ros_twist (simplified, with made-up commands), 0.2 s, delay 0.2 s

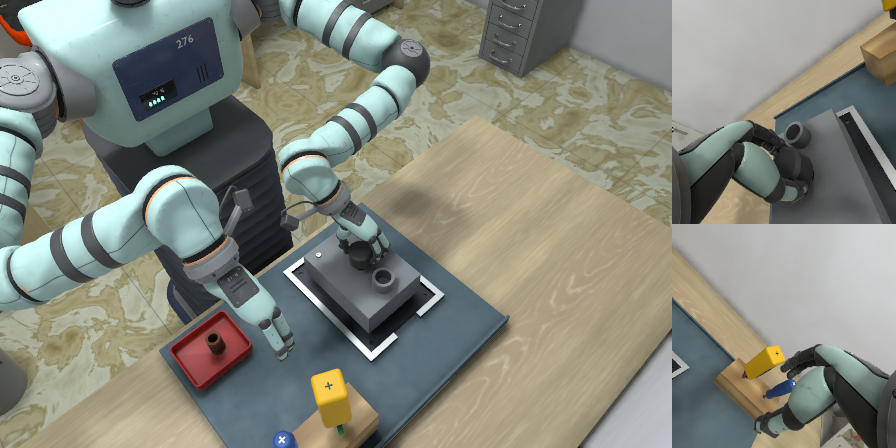R 568 -161 289, 1 2 -100, 100 0 1, 62, tips 12 2 105, 18 77 106, 3 77 105. L 487 80 133, 0 0 -100, -89 -45 0, 39, tips 13 -14 105, 18 -64 105, 4 -65 105. Base. Camera 864 -262 877, -49 37 -79, 66 75 -5

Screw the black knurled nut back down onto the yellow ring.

right_twist: {linear: {x: -0.001, y: 0.004, z: 0.001}, angular: {x: 0.00, y: 0.00, z: 0.00}}
right_gripper: {position: 0.062}
right_thumb: {thumb_x: 0.000, thumb_y: 0.000, thumb_z: 0.000}
right_index: {index_x: 0.000, index_y: 0.000, index_z: 0.000}
right_middle: {middle_x: 0.000, middle_y: 0.000, middle_z: 0.000}
left_twist: {linear: {x: 0.001, y: 0.003, z: -0.002}, angular: {x: -0.01, y: 0.02, z: -2.09}}
left_gripper: {position: 0.023}
left_thumb: {thumb_x: 0.000, thumb_y: 0.000, thumb_z: 0.000}
left_index: {index_x: 0.001, index_y: 0.008, index_z: -0.001}
left_middle: {middle_x: 0.000, middle_y: 0.006, middle_z: 0.001}
cmd_vel: {linear: {x: 0.000, y: 0.000}, angular: {z: 0.00}}
